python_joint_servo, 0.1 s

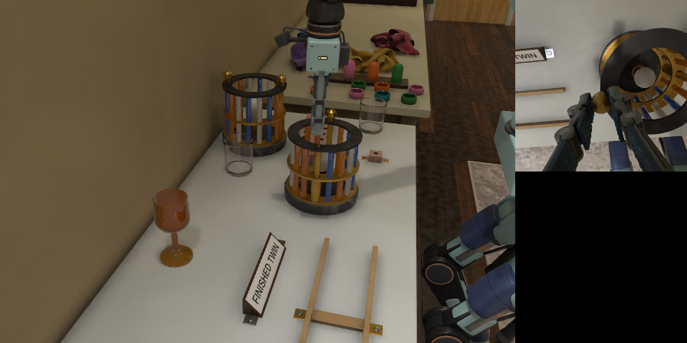R joints 11 30 43 94 -22 64 -153, 502 173 234, 0 0 -100, 18 -98 0, 22. Torso joints 322. Base. Camera 371 1114 669, 23 -83 -51, -96 -27 0
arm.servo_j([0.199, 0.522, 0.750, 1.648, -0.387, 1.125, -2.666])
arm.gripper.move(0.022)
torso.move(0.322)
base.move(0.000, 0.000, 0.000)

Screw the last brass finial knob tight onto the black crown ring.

arm.servo_j([0.245, 0.516, 0.777, 1.692, -0.400, 1.099, -2.789])
arm.gripper.move(0.000)
